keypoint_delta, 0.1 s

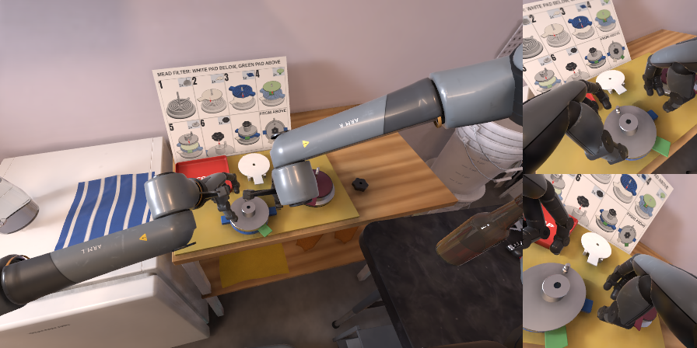R 47 547 376, -1 100 0, 3 0 100, 25, tips 16 23 124, 26 69 125, 6 60 122, -13 42 58. L -70 534 350, 43 90 -4, 3 -6 -100, 41, tips 17 -4 123, 27 -78 110, 6 -44 75, -13 -40 67. Base. Head -5 50. Camera 627, 0 77 64, 100 0 0

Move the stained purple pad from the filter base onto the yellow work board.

R527452511503500468502501528t500484500i501515499m500523502r500499505 L554478523456508486489506460t500489484i500501499m500500500r500500500 B500500500 E500499
